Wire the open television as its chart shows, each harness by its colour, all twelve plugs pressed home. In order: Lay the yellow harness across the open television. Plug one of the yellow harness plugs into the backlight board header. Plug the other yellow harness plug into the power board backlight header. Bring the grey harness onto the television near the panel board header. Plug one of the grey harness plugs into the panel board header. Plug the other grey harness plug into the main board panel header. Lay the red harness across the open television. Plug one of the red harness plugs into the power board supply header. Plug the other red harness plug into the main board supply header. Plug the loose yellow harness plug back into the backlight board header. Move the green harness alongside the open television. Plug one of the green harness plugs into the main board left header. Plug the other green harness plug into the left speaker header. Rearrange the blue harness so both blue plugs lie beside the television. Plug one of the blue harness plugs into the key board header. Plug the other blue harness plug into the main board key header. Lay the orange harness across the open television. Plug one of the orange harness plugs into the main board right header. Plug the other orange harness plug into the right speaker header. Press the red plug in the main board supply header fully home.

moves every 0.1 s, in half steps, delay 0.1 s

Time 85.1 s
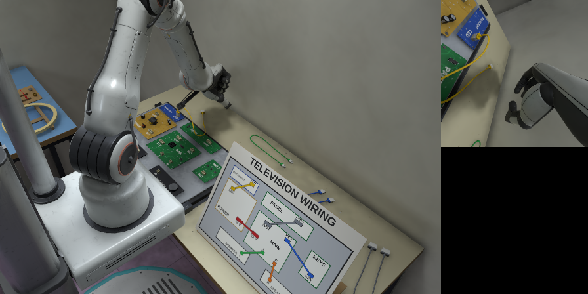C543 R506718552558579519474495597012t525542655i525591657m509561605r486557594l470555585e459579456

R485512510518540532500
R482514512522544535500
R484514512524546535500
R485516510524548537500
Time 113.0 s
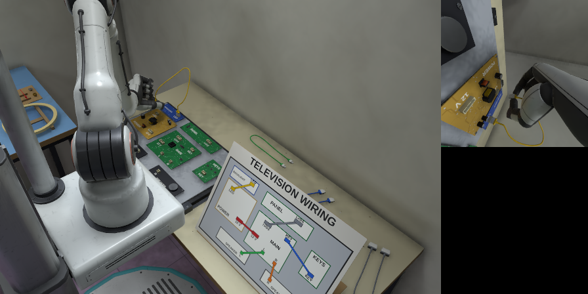C543 R441722556566553553438499578001t525550654i526582656m509564589r486561580l469559572e427585466

R501518494517494510500
R499518496517494510500
R500520498
R500522498
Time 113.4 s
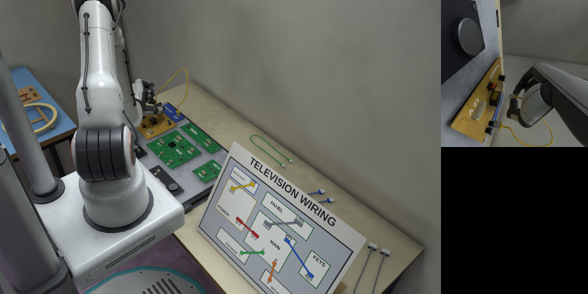C543 R441726556560551562435485575001t525550654i526582656m509564589r486561580l469559572e429593473

R500516498
R500510498
hold
R500500500
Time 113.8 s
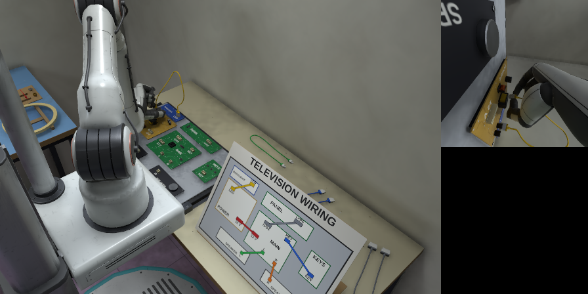C543 R441730556560550562435485575001t525550654i526582656m509564589r486561580l469559572e429596475

hold
R500498498
hold
Rt501513495i502487494r500501499
Rt501514494
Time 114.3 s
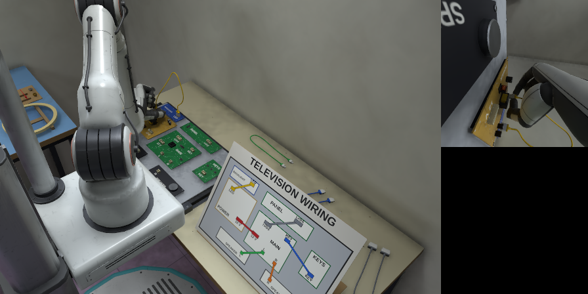C543 R441730557560550562435485575001t525550654i526581656m509564589r486561580l469559572e429596475

R500500496
R500502496i503486493
R500502498
R500502498
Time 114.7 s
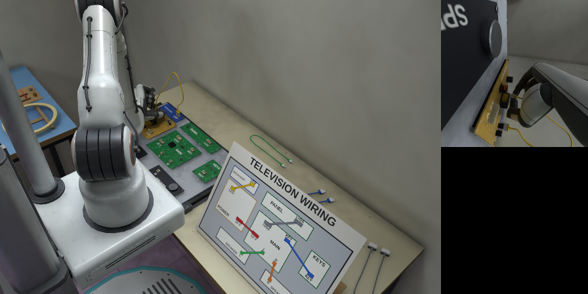C543 R441730556560550562435485575001t525551654i526582657m509564589r486561579l469559572e429596475

R500504498
hold
hold
hold
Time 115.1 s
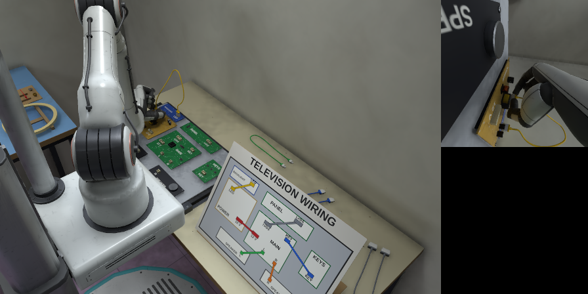C543 R441731556560550562435485575001t524551654i526582657m509564589r486561579l469559572e428597475

hold
hold
hold
hold
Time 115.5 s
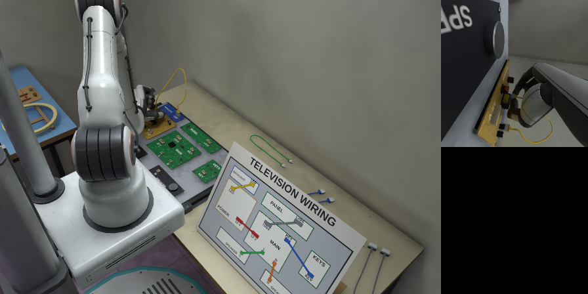C543 R441731556560550562435485575001t524551654i526582657m509564589r486561579l469559572e428597475

hold
hold
hold
hold
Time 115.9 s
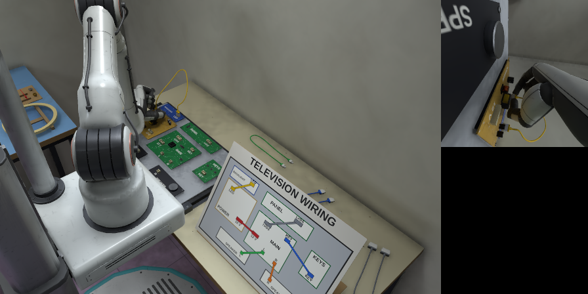C543 R441731556560550562435485575001t524551654i526582657m509564589r486561579l469559572e428597475

Rt503513494
hold
R502500498
R502496498
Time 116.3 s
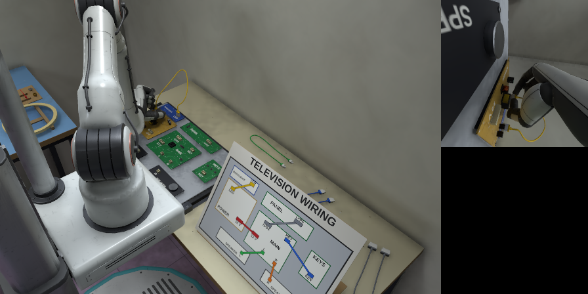C543 R441730556560551562435485575001t524551654i526582657m509564589r486561579l469559572e429597475

R502494498
R502494498
hold
hold
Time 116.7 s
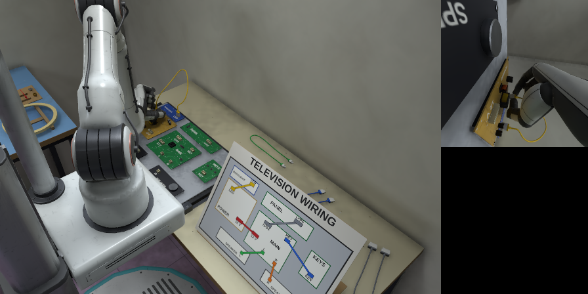C543 R441730556560551562435485575001t525550654i527581657m509564589r486561579l469559572e429596475

hold
hold
hold
R500498500500496500500
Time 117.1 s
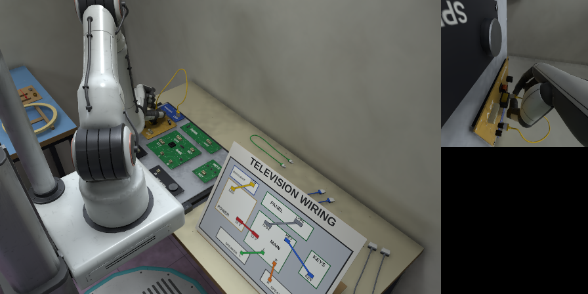C543 R441730556560550562435485575001t525550654i527581657m509564589r486561579l469559572e429596475

R502500500498492498500
hold
R502502498
R500504498
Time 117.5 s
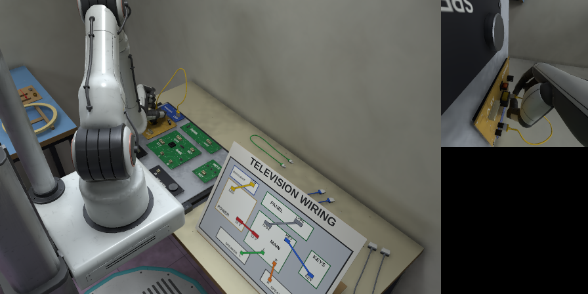C543 R441730557558550564433486573001t525550654i527581657m509564589r486561579l469559572e430596475

hold
R500502498
hold
R500502498
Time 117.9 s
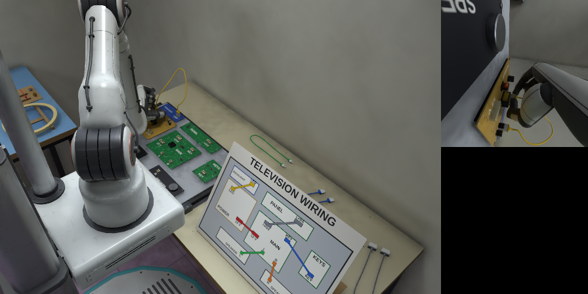C543 R441730557558550564433486573001t525551654i527581657m509564589r486561579l469559572e430596475

hold
Rt503514494i502486492
R500504496i502485491
R502506496i502485492
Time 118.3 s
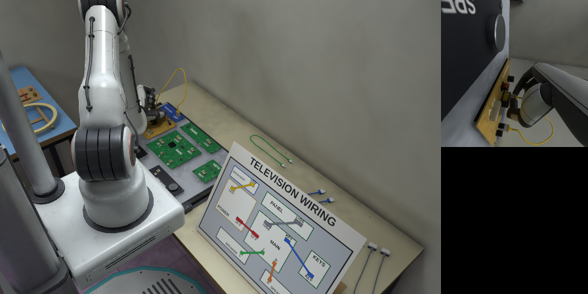C543 R441731557558550564433486573001t525550654i526581656m509564589r486561579l469559572e430596475

R502506496502500502500t503515494
R502508496
hold
hold
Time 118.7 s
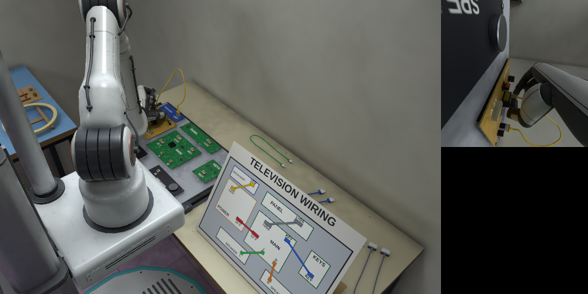C543 R441731557558550564433485572001t524551654i526581656m509564589r486561579l469559572e431597476

hold
hold
hold
R500502498
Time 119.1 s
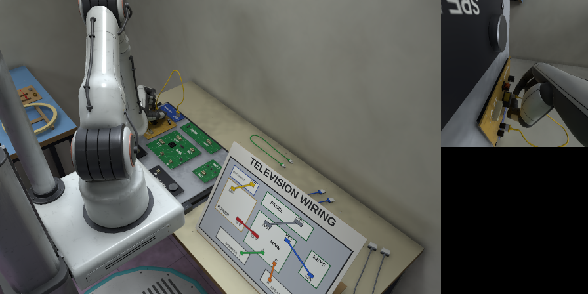C543 R441731557558551564433485572001t524551654i526581656m509564589r486561579l469559572e431597476

R500498498
R500496498
R498494498t503514495i503486493
R498494498
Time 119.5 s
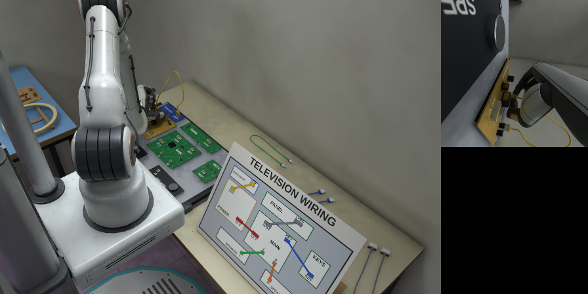C543 R441730557558551564433485572001t526550654i526581656m509564589r486561579l469559572e431596475

hold
R500498498502500500500
hold
hold
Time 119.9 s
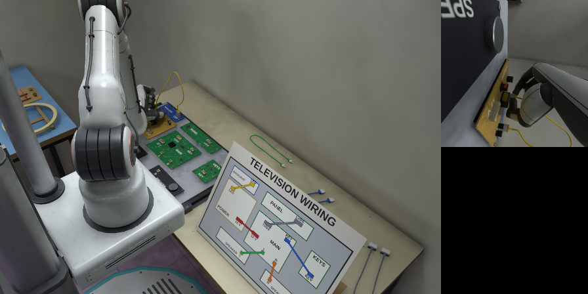C543 R441730557558550564433484572001t526551655i527581657m509564589r486561579l469559572e430596475

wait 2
R502498498497502494500
R502498496493504491500
R500498496495502493500
hold
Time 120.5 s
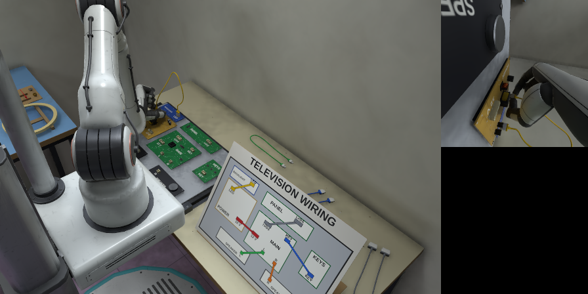C543 R441730556561550562433489574001t526551655i527581657m509564589r486561579l469559572e429595474

hold
hold
hold
R500500500
hold
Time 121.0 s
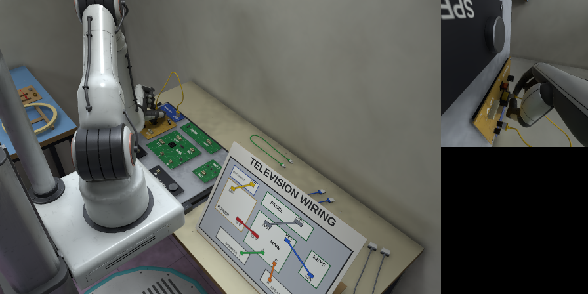C543 R441730556561550562433490574001t526551655i527581657m509564589r486561579l469559572e429595474

R500502498
R500504498
R500504498
hold
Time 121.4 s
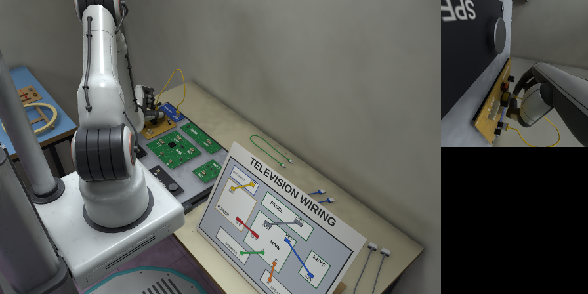C543 R441730556561550562433490574001t526551655i527581657m509564589r486561579l469559572e429596474

hold
hold
hold
hold
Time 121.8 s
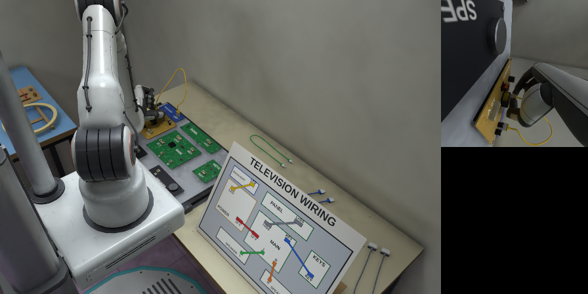C543 R441731556561550562433490574001t526551655i527581657m509564589r486561579l469559572e429596474

hold
R502504498
R502506498t502515493i502485492
R502506496
R500506496
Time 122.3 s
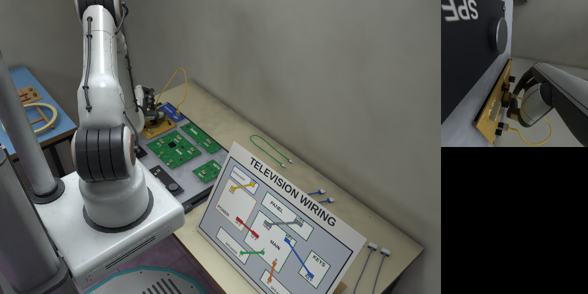C543 R441731556561550562433490574000t525551654i526582657m509564589r486561579l469559572e429596475

hold
R502506496
hold
hold
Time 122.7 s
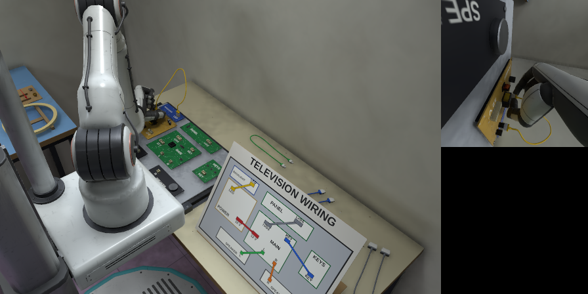C543 R441731556561550562433490574000t525551654i526582656m509564589r486561579l469559572e429596475

hold
hold
hold
hold
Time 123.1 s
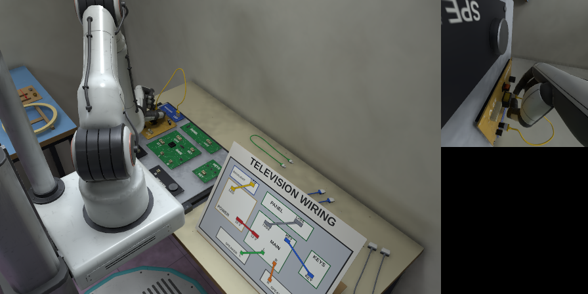C543 R441731556561550562433490574000t525551654i526582657m509564589r486561579l469559572e429596475

hold
R502506496500500502500
R504508497501500504500t503516492i503483490
R504510497501500506500t504517492
R504512497501500506500
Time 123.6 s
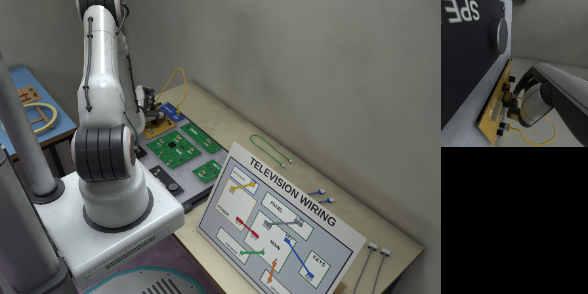C543 R441731556559551563433487573000t524551653i526581656m509564589r486561579l469559572e430596475

hold
hold
hold
R502504498496502498500
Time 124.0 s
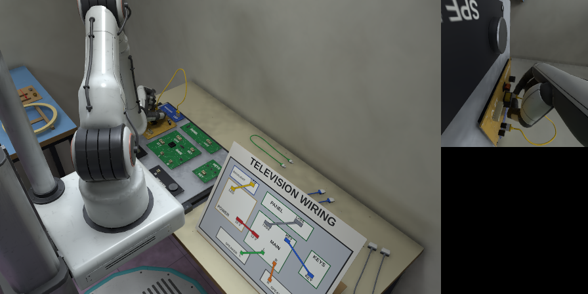C543 R441732556558552563433486573000t524551653i526581656m509564589r486561579l469559572e430597475

R500500498495502495500t504516493i503484491
R500498498497500496500t504515494i503485492
R500496498
R502496498t503514494
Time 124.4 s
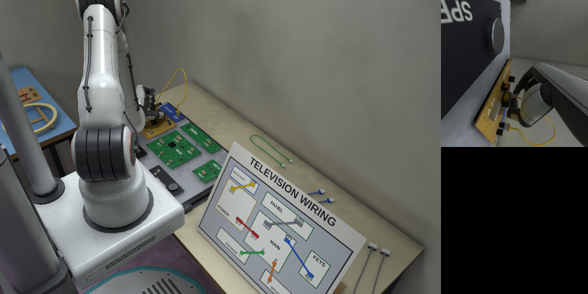C543 R441731556560552561433490574000t525551654i526581656m509564589r486561579l469559572e430595474

Ri503486493
hold
Rt502513494
R500498498
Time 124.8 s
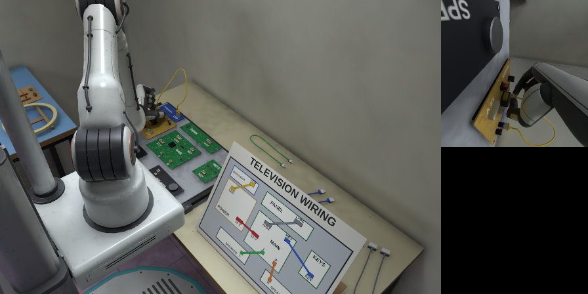C543 R441731556560552561433490574000t525551654i527582657m509564589r486561579l469559572e430595474

R500496498
R500494498
R502496498498498504500
R502496500497496510500
